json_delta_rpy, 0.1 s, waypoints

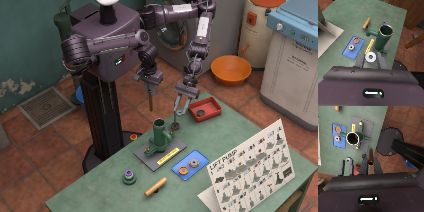R 347 -51 317, 0 -1 -100, -97 -23 0, 15. L 459 24 212, 15 -70 -70, -97 -22 1, 34. Base. Camera 1274 -976 1547, -48 51 -71, 74 67 -3

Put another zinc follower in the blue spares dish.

{"right": {"position": {"x": -1.4, "y": 0.7, "z": 0.8}, "rotation": {"roll": 0.0, "pitch": 0.0, "yaw": 0.2}, "grip": 0.00}, "left": {"position": {"x": 60.7, "y": -42.0, "z": -69.4}, "rotation": {"roll": 0.1, "pitch": -0.4, "yaw": 1.0}, "grip": 0.19}, "base": {"forward": 0.4, "left": 0.2, "turn_left": 0.0}}
